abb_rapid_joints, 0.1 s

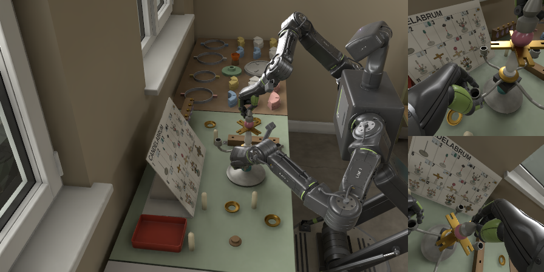R joints 131 6 -105 98 93 -81 100, 448 48 287, 0 1 -100, 98 -19 0, 0, tips 15 57 118, 23 56 125, 5 39 118, -10 41 61, -21 40 56. L joints 60 68 -56 117 91 -53 35, 444 175 162, -16 -50 -85, -95 32 0, 11, tips 15 -28 124, 15 -66 125, 6 -43 74, -10 -41 66, -21 -39 60. Torso joints 332. Base. Camera 418 1376 1106, 12 -81 -57, -99 -14 -2
T_ROB_R: MoveAbsJ [130.8,5.9,-105.0,97.6,92.6,-81.1,100.2], vmax, fine, tool0;
T_ROB_R: g_MoveTo 0.0;
T_ROB_R: Set_thumb [15.1,56.7,117.8];
T_ROB_R: Set_index [22.9,56.2,124.9];
T_ROB_R: Set_middle [5.0,39.4,118.0];
T_ROB_R: Set_ring [-9.9,40.6,61.1];
T_ROB_R: Set_little [-20.9,39.9,55.6];
T_ROB_L: MoveAbsJ [60.3,68.2,-56.4,117.0,90.6,-53.0,35.0], vmax, fine, tool0;
T_ROB_L: g_MoveTo 11.2;
T_ROB_L: Set_thumb [14.8,-28.4,124.1];
T_ROB_L: Set_index [14.9,-65.9,125.5];
T_ROB_L: Set_middle [6.0,-43.2,74.0];
T_ROB_L: Set_ring [-9.7,-40.7,65.9];
T_ROB_L: Set_little [-21.1,-39.1,59.5];
Set_torso [331.9];
Set_base [0.0,0.0,0.0];

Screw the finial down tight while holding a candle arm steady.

T_ROB_R: MoveAbsJ [130.9,5.1,-104.8,97.0,92.9,-81.4,99.9], vmax, fine, tool0;
T_ROB_R: g_MoveTo 0.5;
T_ROB_R: Set_thumb [20.6,80.6,100.7];
T_ROB_R: Set_index [19.2,33.7,113.7];
T_ROB_R: Set_middle [3.8,32.4,113.6];
T_ROB_R: Set_ring [-9.9,40.6,59.3];
T_ROB_R: Set_little [-20.4,39.5,54.3];
T_ROB_L: MoveAbsJ [60.3,68.3,-56.4,116.9,90.8,-53.0,34.9], vmax, fine, tool0;
T_ROB_L: g_MoveTo 14.6;
T_ROB_L: Set_thumb [14.8,-24.4,124.1];
T_ROB_L: Set_index [14.9,-68.9,125.4];
T_ROB_L: Set_middle [6.0,-43.3,74.5];
T_ROB_L: Set_ring [-9.7,-40.7,65.6];
T_ROB_L: Set_little [-21.3,-39.3,58.7];
